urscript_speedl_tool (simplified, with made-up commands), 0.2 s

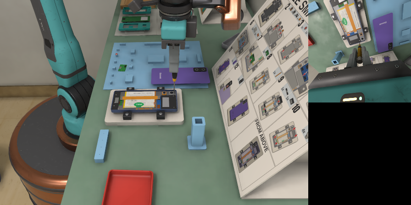R 33 380 564, 0 100 0, 11 0 99, 15. Camera 1364, -2 66 75, 100 3 0

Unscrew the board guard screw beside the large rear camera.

speedl(in_tool([0.001, -0.001, -0.002, -0.01, 0.01, 2.03]), a=5)
rq_move(255)
